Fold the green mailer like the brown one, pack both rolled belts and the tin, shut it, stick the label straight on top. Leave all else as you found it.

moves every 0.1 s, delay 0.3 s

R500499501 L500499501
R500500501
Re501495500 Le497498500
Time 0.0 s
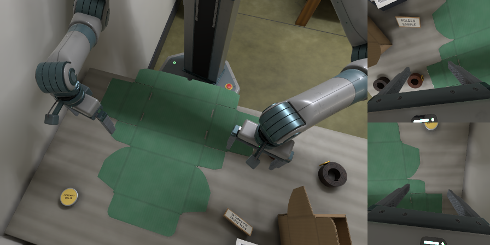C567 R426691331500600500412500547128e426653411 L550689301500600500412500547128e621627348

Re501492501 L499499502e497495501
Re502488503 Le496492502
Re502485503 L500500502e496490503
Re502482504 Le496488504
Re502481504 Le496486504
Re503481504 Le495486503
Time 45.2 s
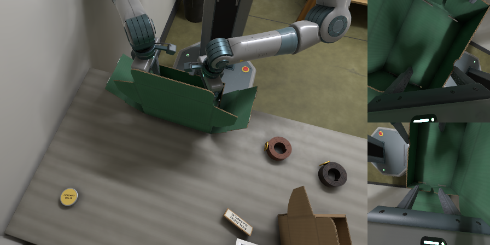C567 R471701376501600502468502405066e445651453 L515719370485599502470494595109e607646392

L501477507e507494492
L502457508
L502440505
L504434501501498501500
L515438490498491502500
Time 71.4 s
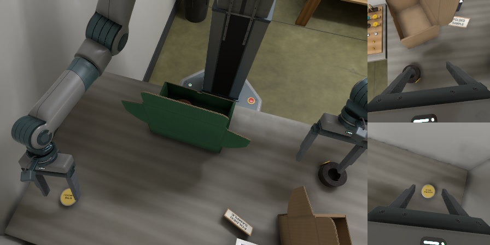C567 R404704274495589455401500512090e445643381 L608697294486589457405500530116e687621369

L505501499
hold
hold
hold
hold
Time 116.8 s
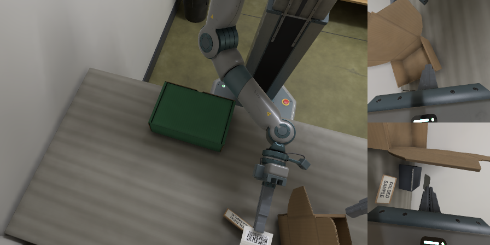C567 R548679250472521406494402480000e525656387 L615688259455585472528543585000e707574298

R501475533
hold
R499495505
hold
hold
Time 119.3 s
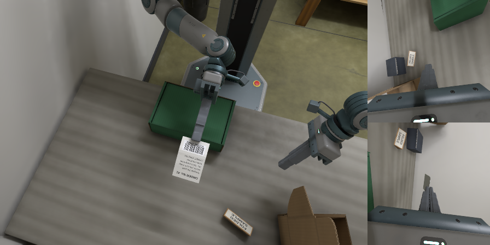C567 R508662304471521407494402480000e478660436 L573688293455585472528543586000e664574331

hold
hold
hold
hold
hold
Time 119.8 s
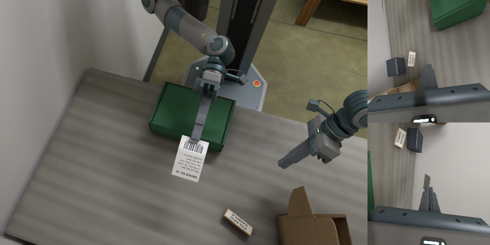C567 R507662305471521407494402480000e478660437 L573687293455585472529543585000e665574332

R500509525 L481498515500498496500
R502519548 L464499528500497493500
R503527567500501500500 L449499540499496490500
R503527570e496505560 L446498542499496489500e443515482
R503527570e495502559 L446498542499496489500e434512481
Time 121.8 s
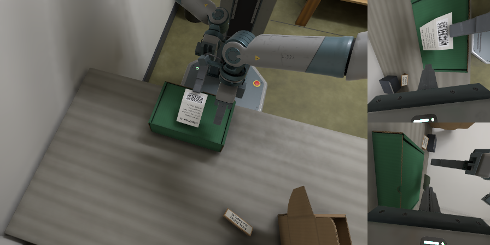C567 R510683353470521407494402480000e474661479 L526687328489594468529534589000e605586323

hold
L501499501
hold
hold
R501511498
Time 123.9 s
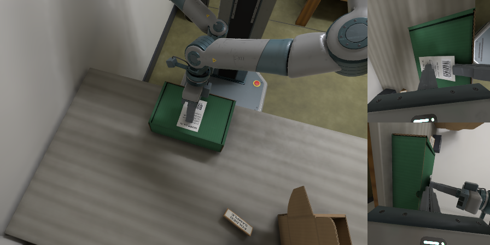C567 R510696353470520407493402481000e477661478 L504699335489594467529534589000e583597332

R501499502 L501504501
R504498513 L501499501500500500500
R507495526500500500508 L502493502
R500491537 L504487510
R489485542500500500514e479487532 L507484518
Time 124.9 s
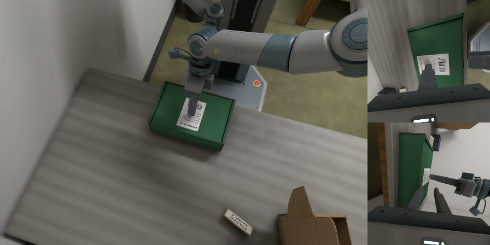C567 R506690371470521407493402480049e471657490 L506696341489594467529534589000e583596331

R485491516
L501499500
L502493502
L504487509
L507483518e498491497
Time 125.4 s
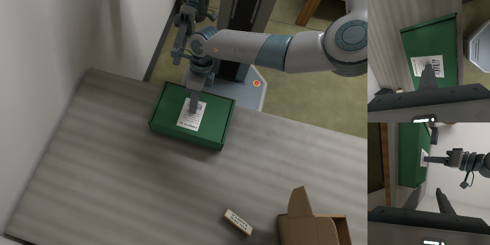C567 R492683385470520407493402481050e453645503 L507699344489594467529535589000e583600332

L509492525
L509505525
L507515518
L504516508
L502511502
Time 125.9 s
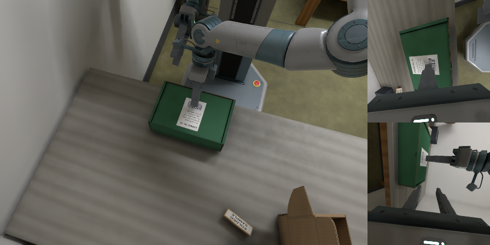C567 R492683385470520407493402481050e453645504 L509696350489594467529535589000e583597332

hold
hold
R501499500
hold
R502499499
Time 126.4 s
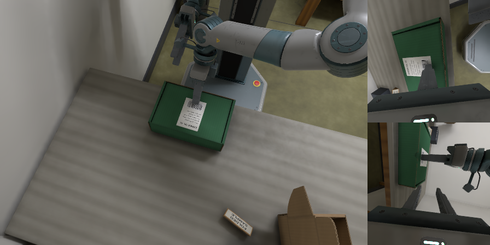C567 R492683385470520407493402481050e454645504 L510700353489594467529535589000e583602334

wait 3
L503490501
L507475500500500500516
L523463498
R502499501 L541460497500500500533e532471479
L557463496e546471477
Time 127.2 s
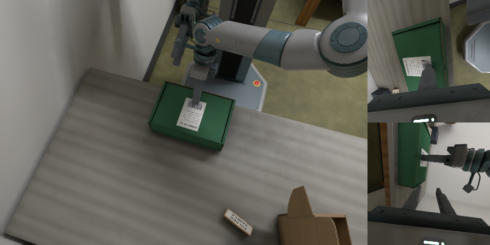C567 R492683385470520407493402481050e454645503 L510699353489594467529535589000e583601333

L563466495500500500540e551471479
L565468495500500500540
L561470496500500499532
L543479497
L522489499
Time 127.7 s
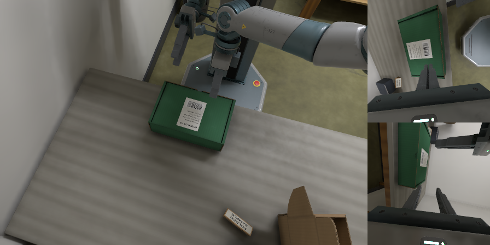C567 R492683384470520407493402481050e454645503 L527684352489594467529535589018e597590325

hold
hold
L500500501500500500500
hold
hold
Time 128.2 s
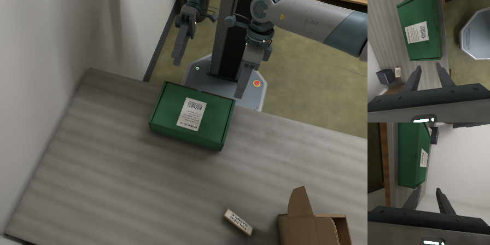C567 R492683384470520407493402481050e454645503 L544675350489594467530535589050e612584322

hold
hold
L502499501
hold
hold
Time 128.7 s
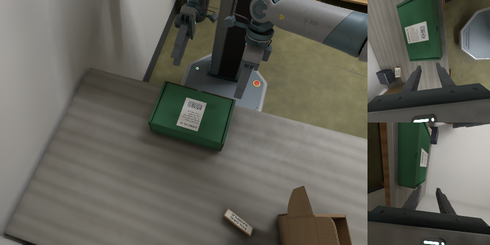C567 R492683384470520407493402481050e454645503 L544676350489594467530535589050e612584322

L502500500
hold
hold
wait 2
L500499501
hold
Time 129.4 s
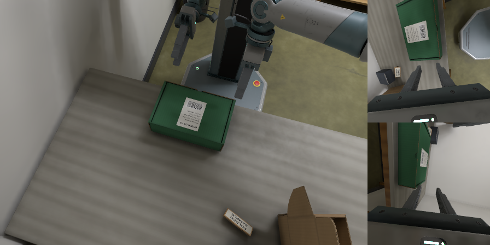C567 R492683384470520407493402481050e454645503 L544676350489594467530535589050e613584322

hold
hold
hold
hold
hold
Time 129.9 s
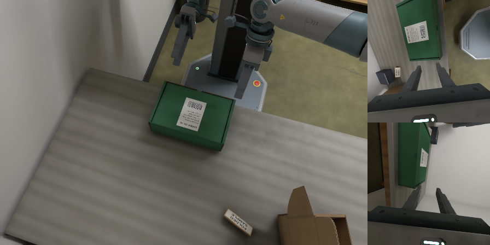C567 R492683384470520407493402481050e454645503 L544676350489594467530535589050e613584322

hold
hold
hold
hold
hold
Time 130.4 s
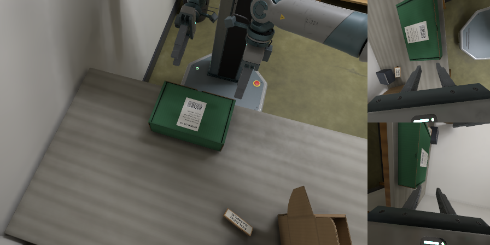C567 R492683384470520407493402481050e454645503 L544676350489594467530535589050e613584322

done
